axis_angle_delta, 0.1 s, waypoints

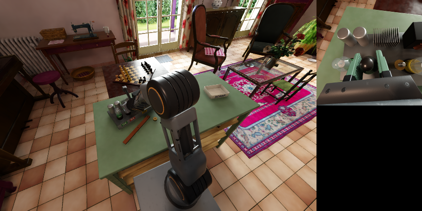R 560 128 114, 69 33 -64, 44 -90 0, 32. Base. Camera 13 135 652, 63 -27 -72, -39 -92 0

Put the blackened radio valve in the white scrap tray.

position: 0.1 0.0 0.6; rotation: -0.02 -0.22 -0.97 0.5; gripper: 0.0
base: 0.0 0.0 0.0
